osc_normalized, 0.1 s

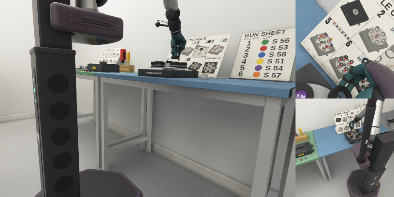R 570 24 944, 0 0 -100, 93 36 0, 38, tips 15 20 124, 24 73 125, 6 73 125, -10 43 56, -22 42 51. Base. Camera -217 -698 861, 62 77 -17, 78 -62 3

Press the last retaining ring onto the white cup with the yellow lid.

[0.002, -0.012, -0.011, 0.000, 0.000, 0.000, 0.51, 0.000, 0.000, 0.000, 0.000, 0.000, 0.000, 0.000, 0.000, 0.000, 0.000, 0.000, 0.000, 0.000, 0.000, 0.000, 0.000, 0.000, 0.000]
